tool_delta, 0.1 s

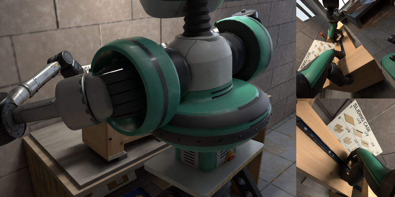R 9 442 1116, 16 97 15, -67 0 74, 5, tips 17 31 108, 18 57 109, 6 44 63, -10 42 56, -22 42 51. L -179 414 951, 8 99 7, -75 10 -65, 63, tips 14 -7 124, 23 -84 125, 6 -85 125, -10 -42 56, -22 -42 51. Base. Camera 1454, -1 38 92, 100 3 0

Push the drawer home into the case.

R496501491500496498495t502518487i505478483r499501499l500500500 L504498498507500498485t504457491i498522497m499521495r500500500l501500500 B500500500
